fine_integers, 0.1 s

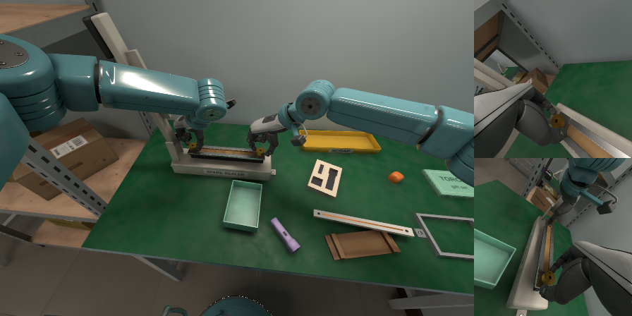R 549 -50 109, 0 -2 -100, 45 89 -1, 18, tips 16 24 124, 15 69 124, 7 44 63. L 562 167 110, 0 0 -100, -46 -89 0, 19, tips 15 -23 124, 15 -70 126, 7 -44 68. Base. Camera 157 4 512, 66 3 -75, 5 -100 0
54894,-5023,10887,7282,30486,-246,1761,1554,2417,12382,1503,6910,12438,675,4447,6342,56162,16658,11032,-30515,7361,-36,1864,1518,-2335,12429,1506,-7011,12551,657,-4387,6839,0,0,0

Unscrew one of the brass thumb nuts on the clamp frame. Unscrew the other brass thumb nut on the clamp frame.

54912,-5026,10981,12612,28753,-132,1864,1554,2317,12482,1504,7004,12540,675,4447,6942,56064,16651,11032,-28722,12675,-43,1899,1506,-2310,12430,1506,-6992,12549,657,-4387,7339,-2,-3,0
